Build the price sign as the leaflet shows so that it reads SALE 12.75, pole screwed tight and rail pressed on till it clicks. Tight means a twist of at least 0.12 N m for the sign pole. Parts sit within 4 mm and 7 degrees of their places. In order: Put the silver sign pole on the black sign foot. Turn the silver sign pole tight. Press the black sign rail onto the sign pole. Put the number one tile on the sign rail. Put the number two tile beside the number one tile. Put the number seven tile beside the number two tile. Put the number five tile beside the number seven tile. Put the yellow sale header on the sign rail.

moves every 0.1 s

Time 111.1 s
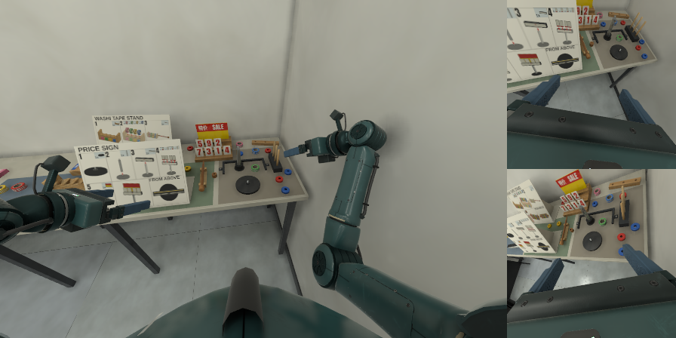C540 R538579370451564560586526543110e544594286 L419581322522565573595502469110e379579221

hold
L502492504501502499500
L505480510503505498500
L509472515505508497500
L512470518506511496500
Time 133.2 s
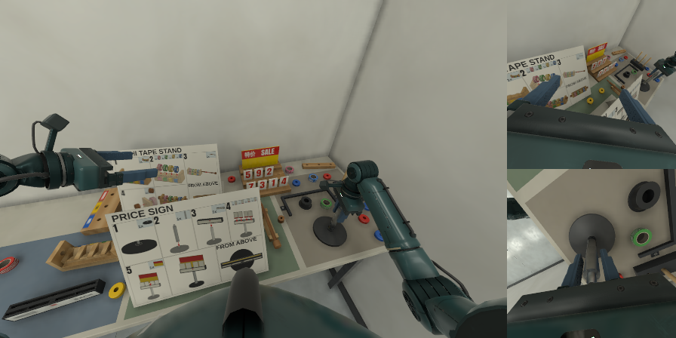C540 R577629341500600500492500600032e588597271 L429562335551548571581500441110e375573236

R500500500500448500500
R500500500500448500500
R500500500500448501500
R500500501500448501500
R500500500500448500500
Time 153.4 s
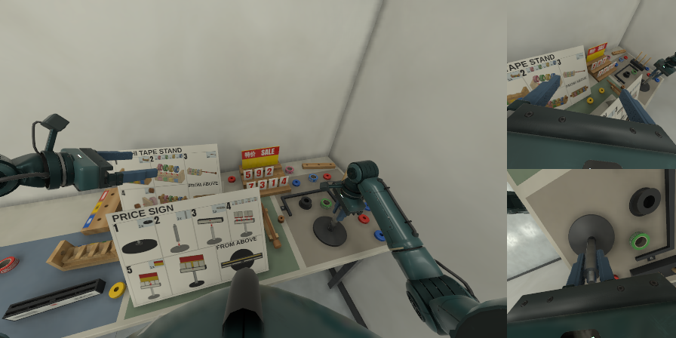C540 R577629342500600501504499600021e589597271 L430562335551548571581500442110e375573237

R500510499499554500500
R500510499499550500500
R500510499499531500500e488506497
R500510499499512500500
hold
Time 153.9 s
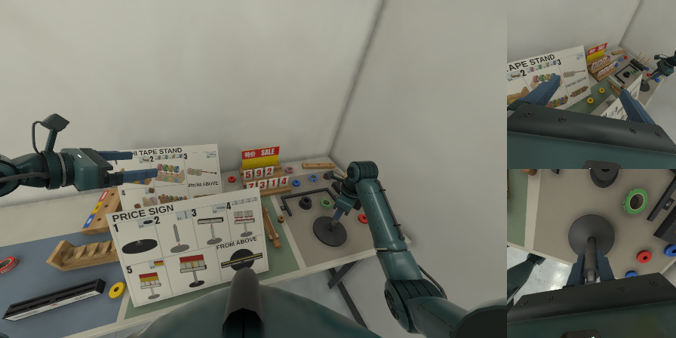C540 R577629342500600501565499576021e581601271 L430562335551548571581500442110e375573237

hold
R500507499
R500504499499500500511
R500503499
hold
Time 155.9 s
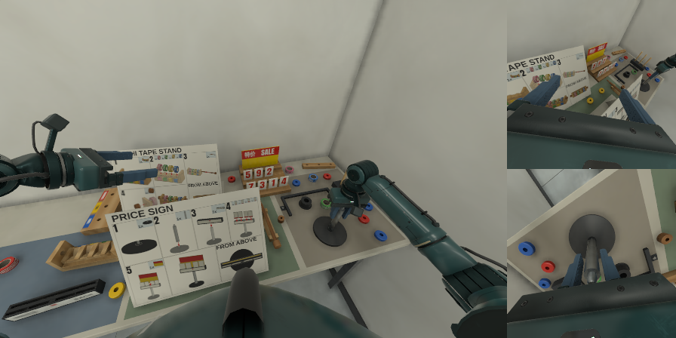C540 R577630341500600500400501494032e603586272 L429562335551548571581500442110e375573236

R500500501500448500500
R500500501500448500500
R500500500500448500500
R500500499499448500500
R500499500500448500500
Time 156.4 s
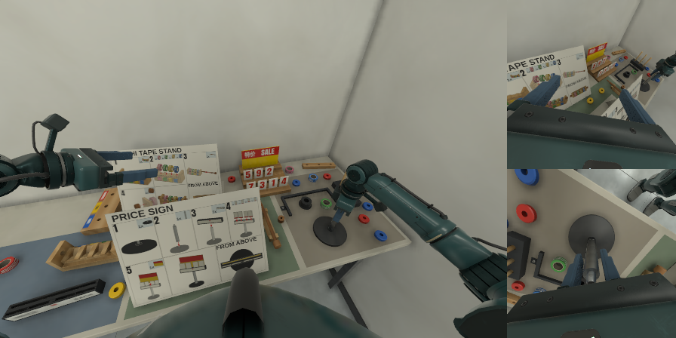C540 R577630341500600500448500414032e608580273 L429562335551548571581500442110e375573237

R500500500500448500500
R500500501500448500500
R500500500500448500500
R500499500500448501500
R500499500499448500500
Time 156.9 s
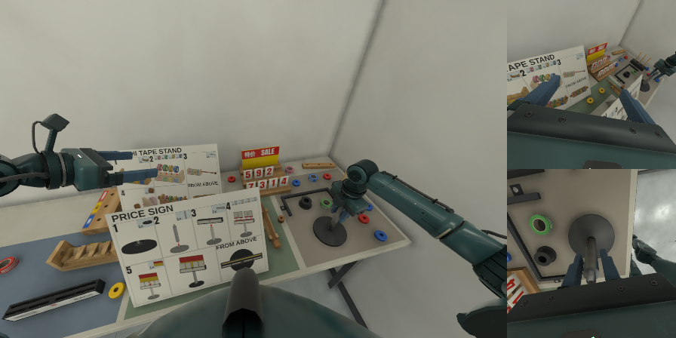C540 R577629341500600500541500409032e612575274 L429562335551548571581500442110e375573237

R500500501500448500500
R500500500500447500500
R500500499500451500500
R500500500500470500500
R500500500500489500500
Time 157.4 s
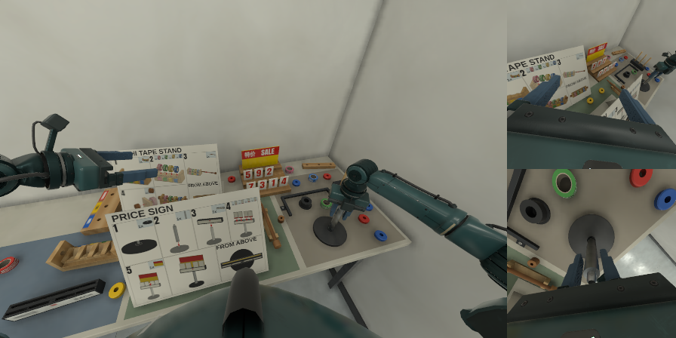C540 R577629341500600500593500462032e613571276 L429562335551548571581500442110e375573237

R500500500
R500500500500500500468
hold
hold
hold
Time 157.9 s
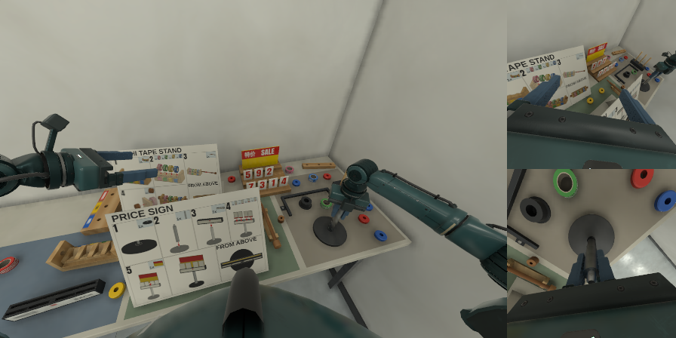C540 R577629341500600500593500463021e613571276 L429562335551548571581500442110e375573237

R500501500
R500504500
R500508500500504500500
R500509500500522500500
R500509500500541500500
R500509500500550500500
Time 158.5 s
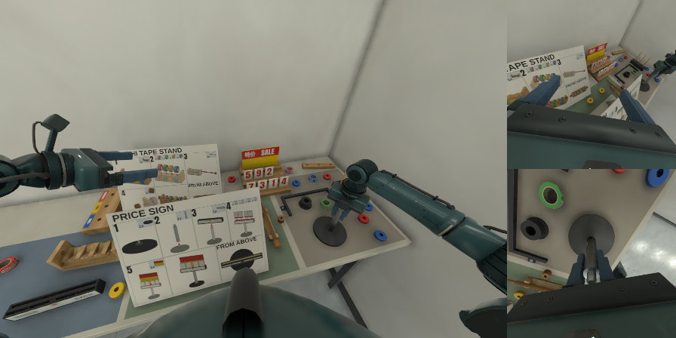C540 R577629342500600500571500430021e613572276 L430563335551548571581500442110e375574237

R500509500500552500500
R500509500500553500500
R500509500500553500500
R500509500500553500500
R500510500500553500500
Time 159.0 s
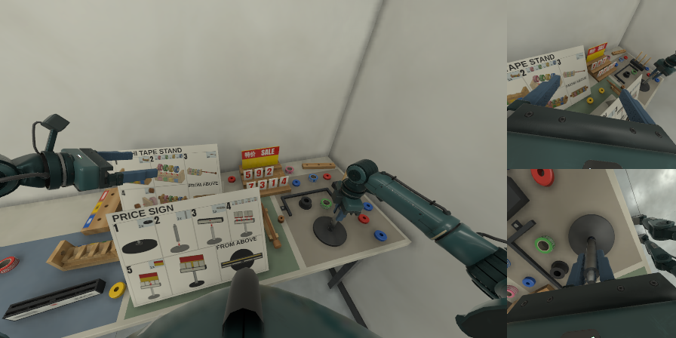C540 R577629342500600500482500402021e610577275 L430562335551548571581500442110e375574237

R500510500500553500500
R500510500500553500500
R500510500500553500500
R500510500500553500500
R500510500500553500500
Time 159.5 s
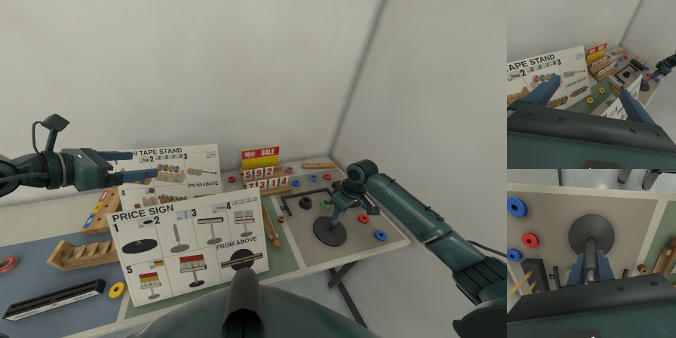C540 R577629342500600500413500450021e607582273 L430562335551548571581500442110e375574237

R500510500500554500500
R500510500500553500500
R500510500500553500500
R500510500500553500500
R501510500500553500500
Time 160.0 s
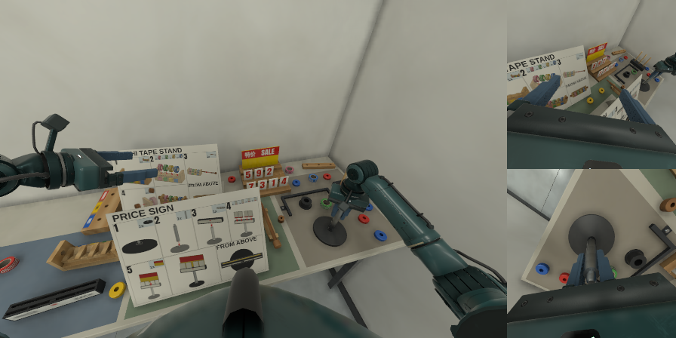C540 R577629342500600500415500552021e600589272 L430562335551548571581500442110e375574237

R500510499500553500500
R500510499500553500500
R500510500500553500500
R500510499499553500500e482513497
R500510499499553500500
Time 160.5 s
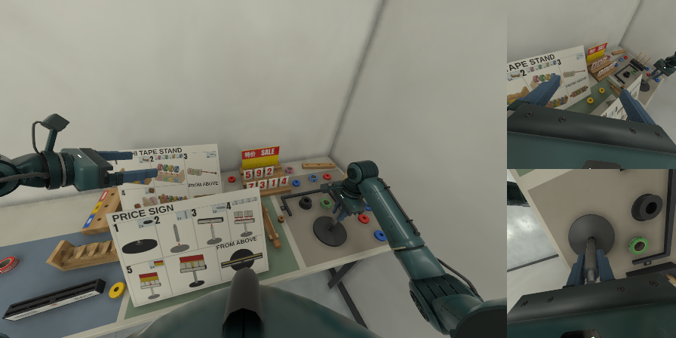C540 R577629342500600500485500599021e591596271 L430562335551548571581500442110e375574237

R500510499499553500500
R500510499499553500500
R500510499499550500500
R500510499499532500500
R500510499499513500500
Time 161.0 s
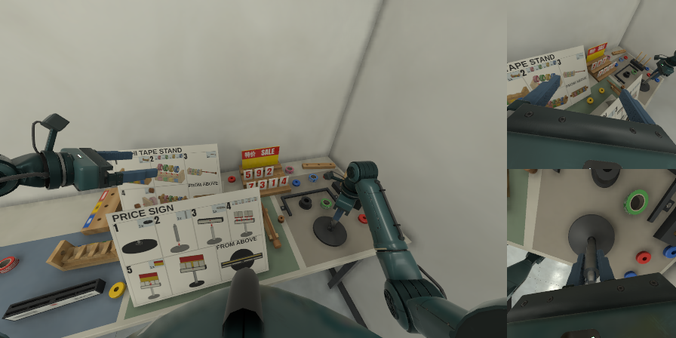C540 R577629342500600501564500577021e581601271 L430562335551548571581500442110e375573237

hold
hold
R500507499
R500504499499501500528
hold
hold
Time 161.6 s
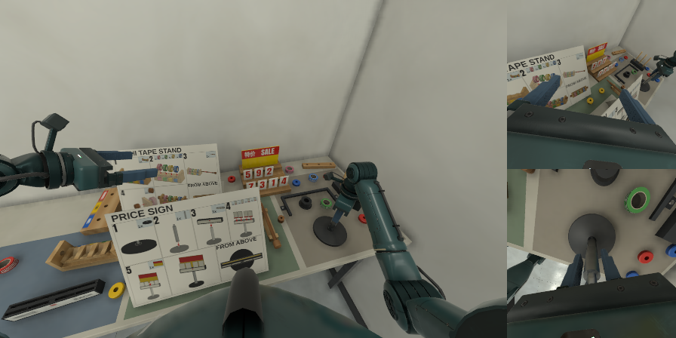C540 R577630341500600500565500576038e580601271 L429562335551548571581500442110e374573236

R500499500
hold
hold
R500500500500497500500
R500500500500480500500
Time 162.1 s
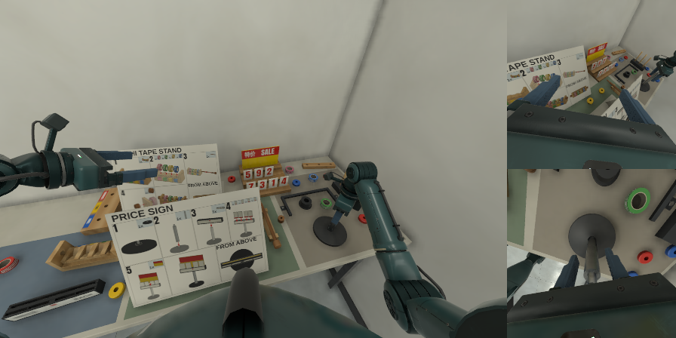C540 R577630341500600500561500579049e580601271 L429562335551548571581500442110e375573237

R501500500500462500500e521492498
R501500500500454501500
R500500500500452501500
R499500500500452501500
R500500500500452500500
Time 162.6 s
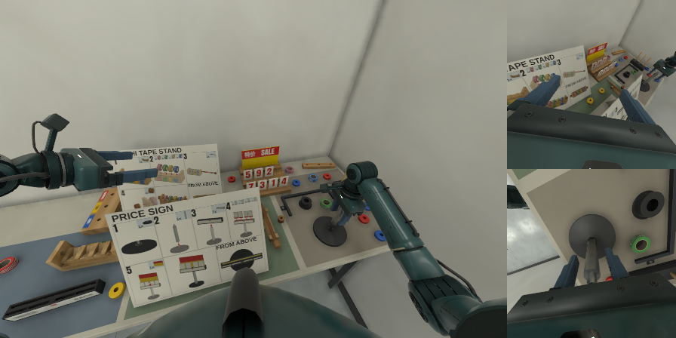C540 R577630341500600500480500598049e591596270 L429562335551548571581500442110e375573236

R501500500500452500500
R500498500500455501500e519487502 L498501498500500500460
R500484501500472501500e521482505 L487504489498503502460
R500468501500490500500e521477509 L475509478497505503460
R499459500500500501500e521473511 L465513471496507504460
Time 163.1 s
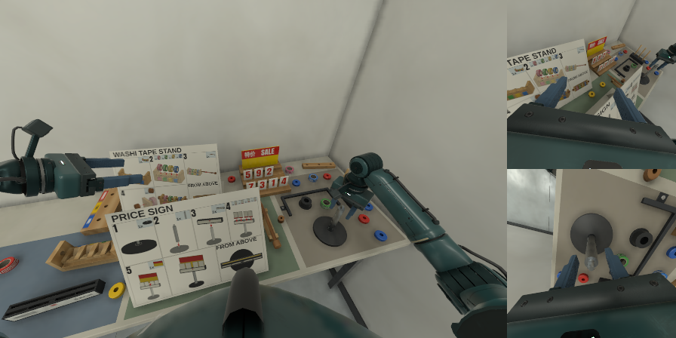C540 R577623341500600500434500575049e601587273 L424564330553551568579501439087e375574231

R499459500500504502500e521472511 L461517468495509505463
R499466502501509505500e517476507 L459519469495510506500
R498475503501513508500e512484503 L459522470495510506500
R498484502501516509500e506494499 L459526471495510506500
R498490501501517509500e502501496 L460529473495510506500
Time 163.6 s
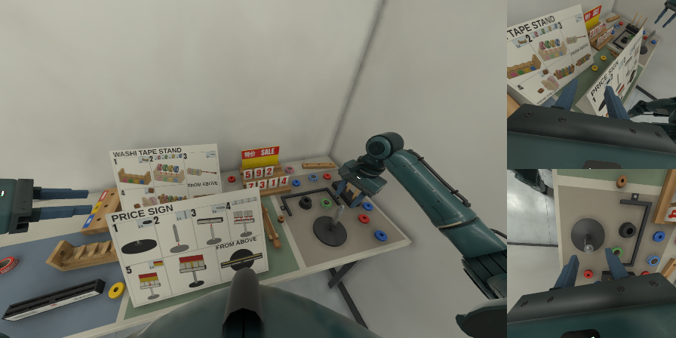C540 R576606342489599503451492587049e609577275 L400576313558562553566503425050e379578220

R497493500500517509500 L461532475496510506500
R497494499501516509500 L463535476496510506500
R497496497501516509500 L464537477496509506500
R497496496501516509500 L464539479496509506500
R497496496501516508500 L466541480496509506500
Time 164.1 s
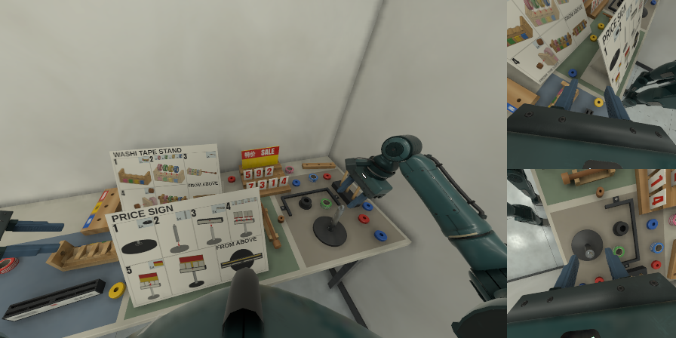C540 R574604341474596510482485597049e610580270 L380595301559571538551503414050e379578215

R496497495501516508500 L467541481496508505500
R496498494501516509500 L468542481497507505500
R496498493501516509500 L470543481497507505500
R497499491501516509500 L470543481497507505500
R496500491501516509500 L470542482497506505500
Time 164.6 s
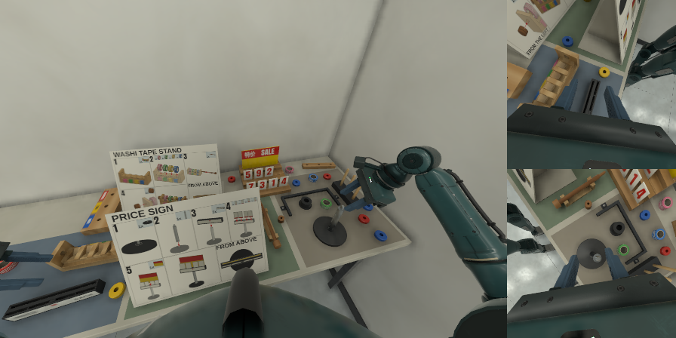C540 R572603337464591521514483597049e611585261 L364618291558578526539502408050e377575216

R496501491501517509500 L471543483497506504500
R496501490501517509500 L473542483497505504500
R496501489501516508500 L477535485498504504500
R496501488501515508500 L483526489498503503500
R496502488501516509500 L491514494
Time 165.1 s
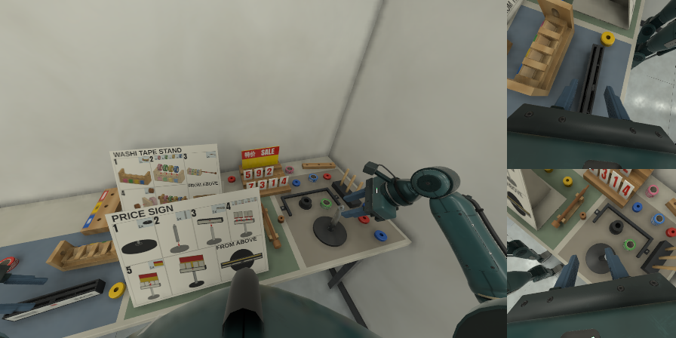C540 R570603332458584534543485589049e608592248 L352635284555581519532500405050e375574224

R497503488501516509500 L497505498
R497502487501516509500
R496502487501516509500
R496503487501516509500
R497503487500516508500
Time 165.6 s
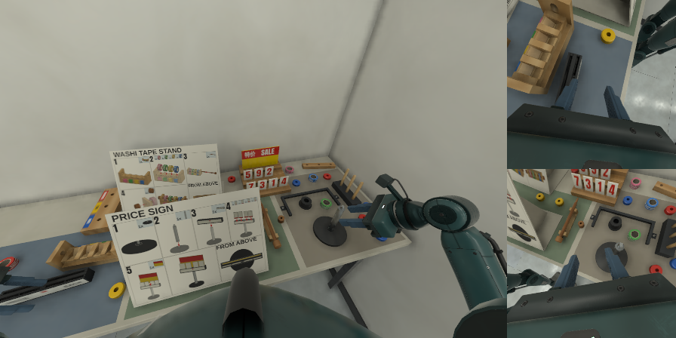C540 R568604325457576549569493572049e600599233 L351637283555582518532500405050e375574224

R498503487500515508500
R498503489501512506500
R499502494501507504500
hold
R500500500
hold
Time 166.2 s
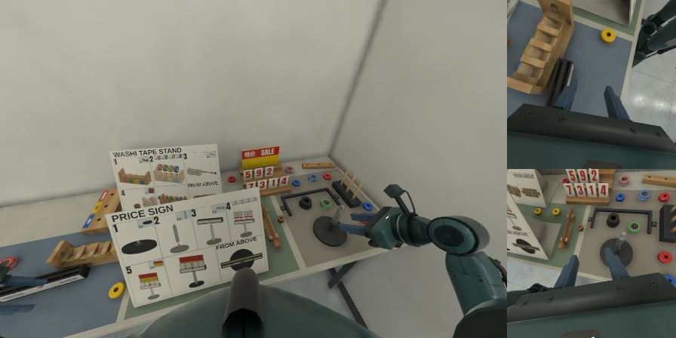C540 R568605321459572557581500558049e593602224 L351637283555582518532500405050e375574224

L501500502500501500500
L506496508
L511491516500501500500e502504503
L514488521
L514487523500501500500
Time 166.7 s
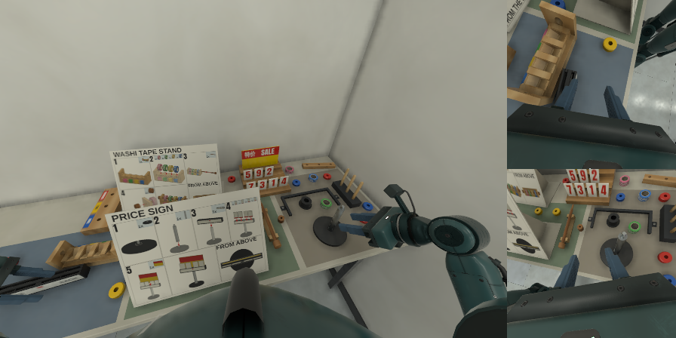C540 R568605321459572557581500558049e593602224 L355633289555582517530500405050e376575226

L512489519499501499500
L509492515
L505495509
L501498503
hold
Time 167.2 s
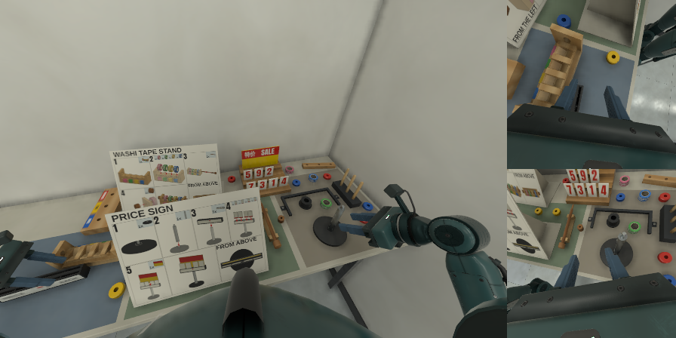C540 R568605321459572557581500558049e593602224 L359630296556581516529499404050e375575229

hold
hold
B499503500
B497509500
B495517500
B494523500
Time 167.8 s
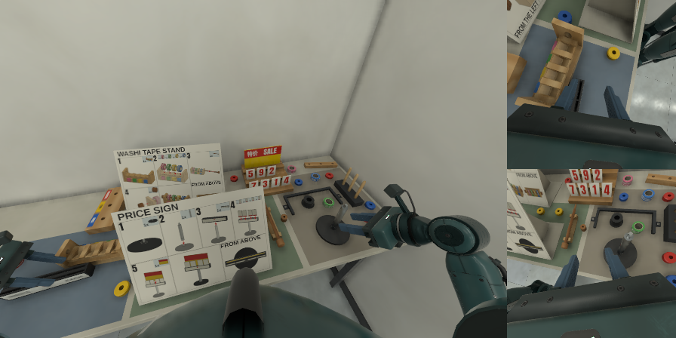C540 R567605321459572557581500558049e594602224 L359629296556581516529499404050e376575229

B493528500
B491532500
B490534500
B491534500
B491533500
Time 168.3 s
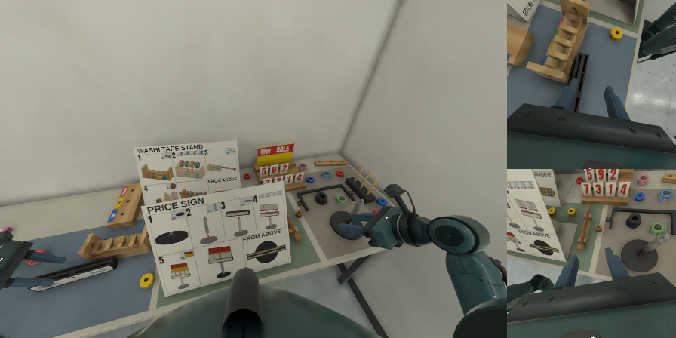C540 R568605321459572557581500558049e595602225 L359630296556581516529499404050e377575230

B492531500
B493527500
B494522500
B495516500
B497509500
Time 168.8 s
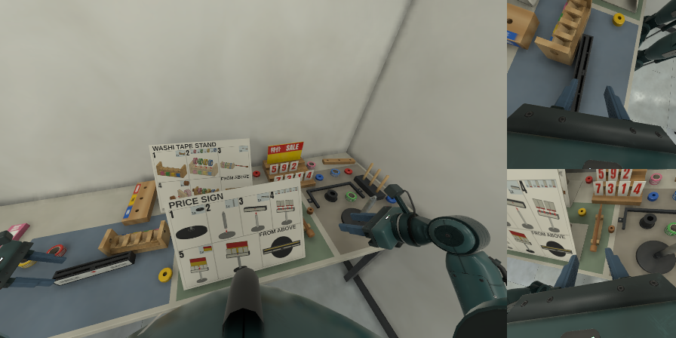C540 R568605321459572557581500558049e594602224 L359630296556581516529499404050e376575229

hold
hold
L508505512 B500500500
L515512522
L517515524
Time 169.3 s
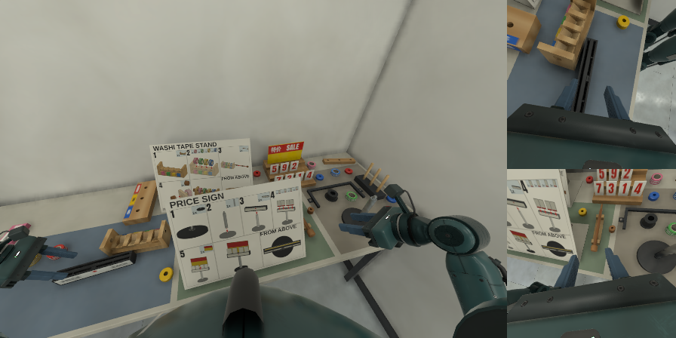C540 R568605321459572557581500558049e593602224 L364633302556581516529499404050e377577232

L514513519501500501500
L509508511
hold
hold
hold
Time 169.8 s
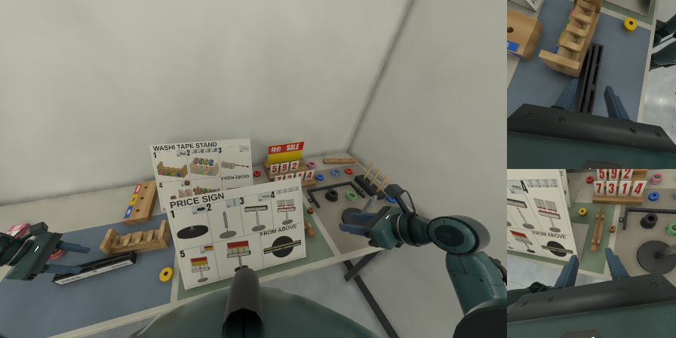C540 R568605321459572557581500558049e593602224 L367636306555582517529500404050e378579235

L504509501
L508518501500499501500
L508523501
L505522501
L503521501
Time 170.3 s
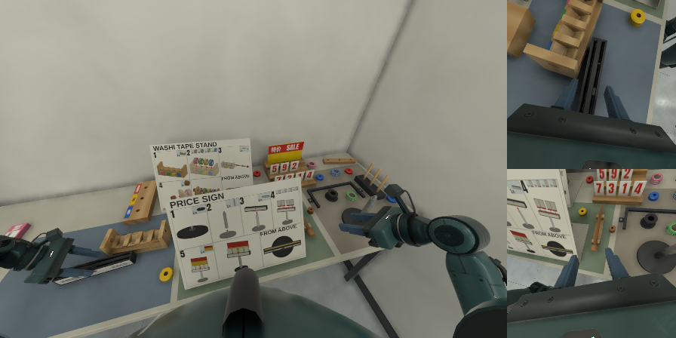C540 R568605321459572557581500558049e593602224 L370645306555582518530500405050e380582236

L503521501
L503520501
L503518501
L502510500
L501503500
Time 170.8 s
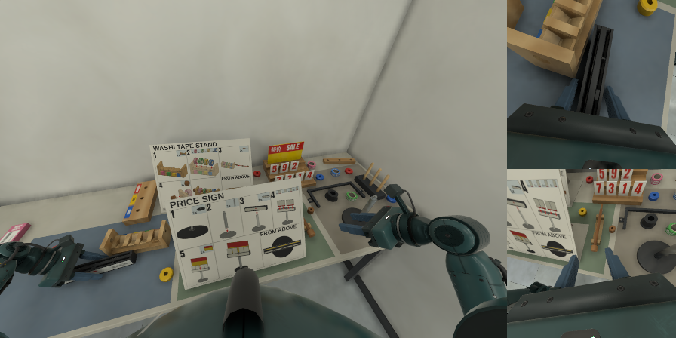C540 R568605321459572557581500558049e593602224 L371654306555582518530500405050e383585240

hold
L500500500500500500460
L500500500500500500460
L500500500500500500460
L500500500500500500460
hold
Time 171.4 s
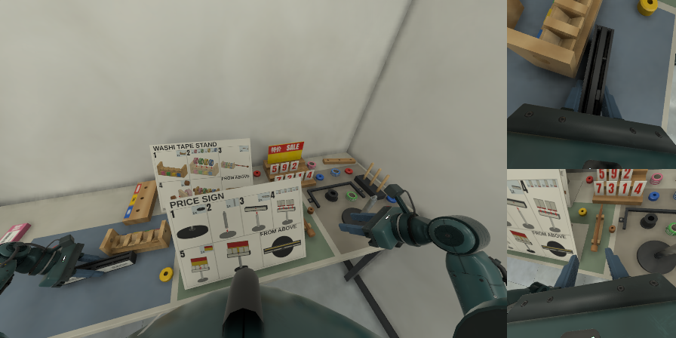C540 R568605321459572557581500558049e593602224 L371654306555582518530500405032e383585240

hold
hold
hold
L500489500
L499477500e496496492
L499467501e494493489
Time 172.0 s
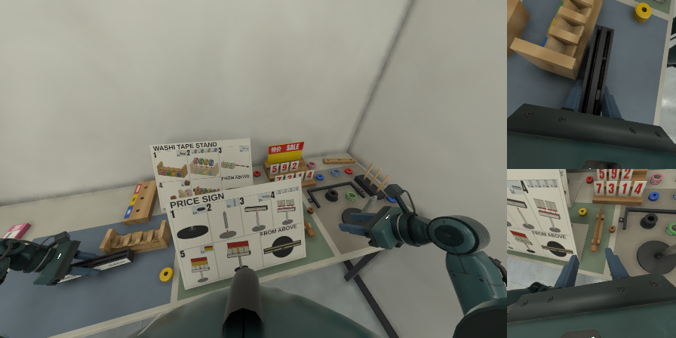C540 R568605321459572557581500558049e593602224 L371648306554582518530500405032e382584237

L501462500e491490487
L508457496500501499500e491489481
L518455491499501498500
L529460487499502498500
L537466485499503497500
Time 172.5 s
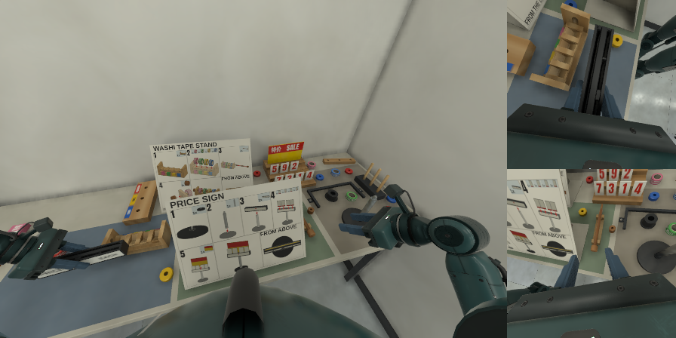C540 R568605321459572557581500558049e593602224 L380626302556582516528499404032e378579226

L542471485499502497500e505503477
L545474487498502497500
L547476489498502497500
L548477492499502497500
L548478495
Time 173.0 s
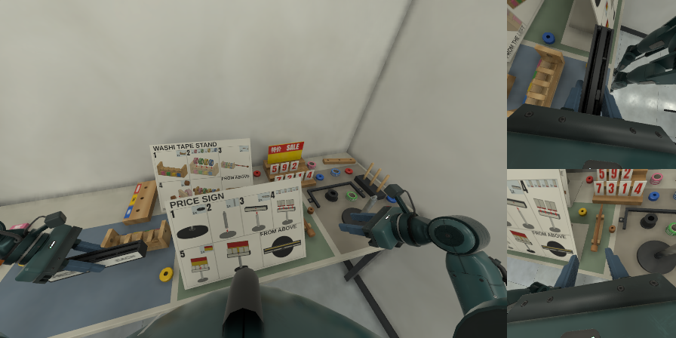C540 R568605321459572557581500558049e593602224 L402614296559580512525496403032e381580216

L549479498499501498500
L550480501499501498500
L550481503e502506512
L551483506500500498500
L551485509
